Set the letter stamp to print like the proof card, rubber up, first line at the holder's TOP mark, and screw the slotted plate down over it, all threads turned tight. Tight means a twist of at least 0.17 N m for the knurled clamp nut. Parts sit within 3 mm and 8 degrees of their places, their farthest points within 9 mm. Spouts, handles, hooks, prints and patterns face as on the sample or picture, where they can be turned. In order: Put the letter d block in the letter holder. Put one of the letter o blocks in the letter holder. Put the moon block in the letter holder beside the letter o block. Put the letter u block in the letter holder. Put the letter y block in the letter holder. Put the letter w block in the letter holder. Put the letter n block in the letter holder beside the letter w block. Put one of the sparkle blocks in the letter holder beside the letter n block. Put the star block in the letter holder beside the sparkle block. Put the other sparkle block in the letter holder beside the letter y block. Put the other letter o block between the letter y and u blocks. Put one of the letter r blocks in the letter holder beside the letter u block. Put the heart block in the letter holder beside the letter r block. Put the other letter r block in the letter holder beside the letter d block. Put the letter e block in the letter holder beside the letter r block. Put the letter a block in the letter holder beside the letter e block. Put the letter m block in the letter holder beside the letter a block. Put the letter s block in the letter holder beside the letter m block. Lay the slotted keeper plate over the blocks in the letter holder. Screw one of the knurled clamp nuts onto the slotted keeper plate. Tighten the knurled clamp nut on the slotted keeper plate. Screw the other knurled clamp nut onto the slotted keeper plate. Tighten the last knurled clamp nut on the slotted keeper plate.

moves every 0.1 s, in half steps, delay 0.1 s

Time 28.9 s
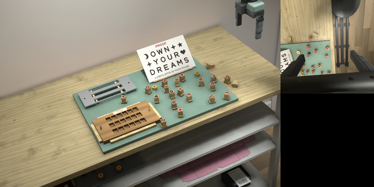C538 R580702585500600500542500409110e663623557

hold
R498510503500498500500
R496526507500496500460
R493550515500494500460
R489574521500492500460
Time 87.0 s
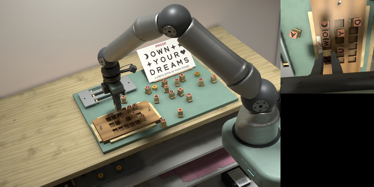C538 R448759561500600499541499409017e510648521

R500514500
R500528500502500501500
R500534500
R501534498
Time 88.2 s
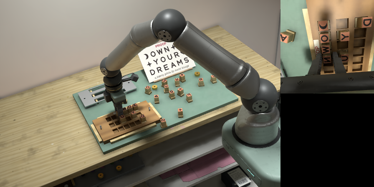C538 R448767561500600500541500409026e507651522

R537460517500496500500
R570470531500494500504
R590484542500490500500
R596494543500486500500
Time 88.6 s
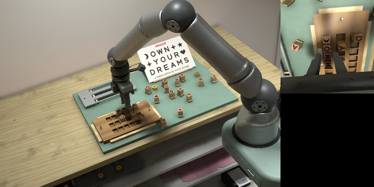C538 R462761567499600500546501411030e517644524

R599500545498486499500
R602502545498486499500
R599504545500486500500
R598504544501486498500
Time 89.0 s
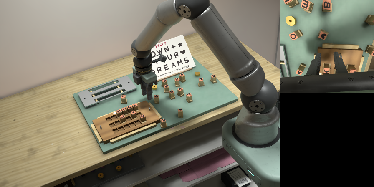C538 R486761579499600500557500418030e527638531

R598504544501486498500
R596506543500486500500
R589506539500490500500
R575508532501492498500e520496518
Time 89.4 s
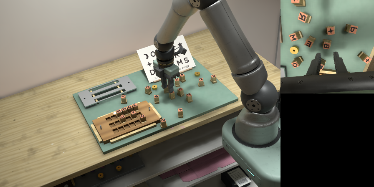C538 R507762588499600500564500423030e536635537

R553506525
R532504516
R517502506
R506500502
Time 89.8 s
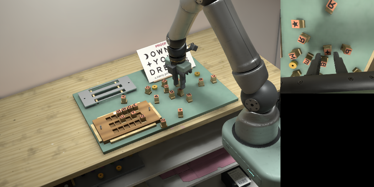C538 R513763591500600500565500424030e538635539

hold
hold
R497512501500498500500
R497526501500496500500
R500532500
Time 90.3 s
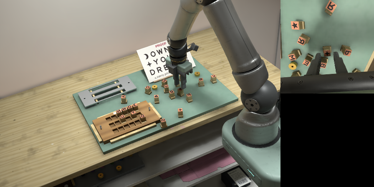C538 R513766591500600500566500425030e537636541

R501530498
R500522500
R500512500
R500504500
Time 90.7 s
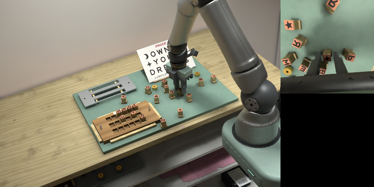C538 R513771591500600500566500425030e535638543

hold
hold
R500500500500498500470
hold
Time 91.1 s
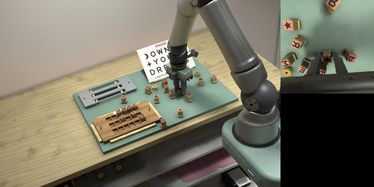C538 R513771591500600500567500426017e535638544

hold
hold
R500496500
R500480500
R496462499500502500500
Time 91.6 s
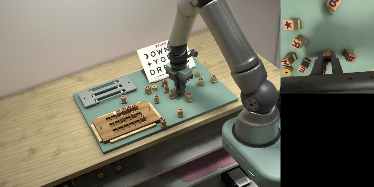C538 R513770591500600500567500426017e536637543

R474446488500504500500
R449442476500506500500
R425456465498508499500
R411474461498512499500
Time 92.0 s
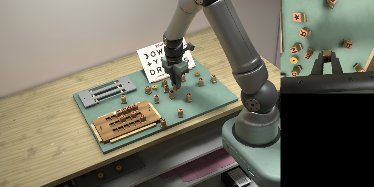C538 R505759587500600500564500423017e537634534

R404490457500514500500
R405496455499512502500
R404498457499512502500
R404500457500514500500
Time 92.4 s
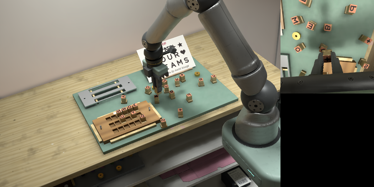C538 R481756576500600500555500417017e529637529

R404504457500512500500
R404506457500512500500e448530473
R406506458502512501500
R406506458501512503500
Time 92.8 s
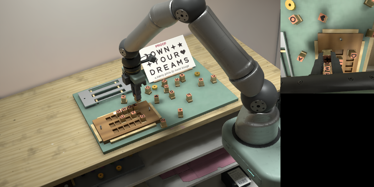C538 R460757566500600500547500412017e517643523

R419508464499510502500
R431508470500508500500
R450504477
R468502486
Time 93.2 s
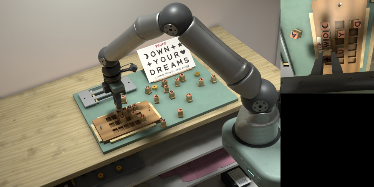C538 R446758560500600500542500409017e509649520

R484502492499500502500
R495502497
hold
hold
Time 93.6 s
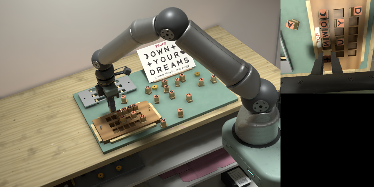C538 R443759558500600500542500409017e508650520

R499514502
R501530503
R500536500
R500532500
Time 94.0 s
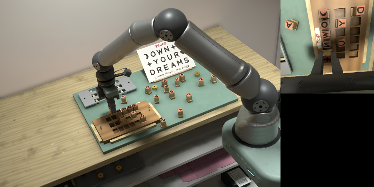C538 R443763559500600500542500409017e506652521

R500528500
R500522500
R500514500
R502508501500500500510
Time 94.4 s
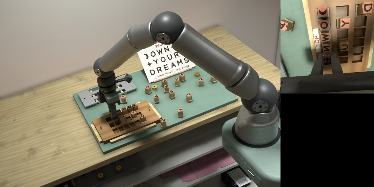C538 R443769558500600500542500409017e504655522

R502502501500500500509
R500496500
R500478500
R505458503
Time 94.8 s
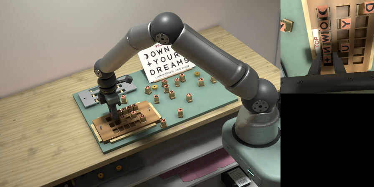C538 R443768558500600500542500409026e505654522

R527446520
R551446538500498500504
R571462556500496500500
R583480563500494500500
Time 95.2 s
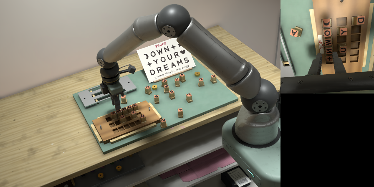C538 R451757565499600500543500410030e514646524

R586492566500494500500e537476524
R588496567500494500500
R585502567501494498500
R587504568501494498500
